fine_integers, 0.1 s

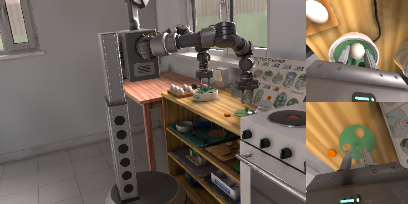R 553 -372 71, -1 0 -100, 97 -24 0, 32. L 506 66 65, 0 0 -100, 92 -40 0, 42. Base. Camera -300 -1758 557, 22 94 -27, 96 -26 -9
55330,-37231,7058,-24699,-19360,59,3242,50634,6576,6521,26262,17171,35,4191,0,0,0

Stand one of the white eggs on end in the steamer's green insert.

55348,-37225,7048,-24695,-19360,62,3242,50652,6565,6404,26258,17174,25,5492,0,0,-3
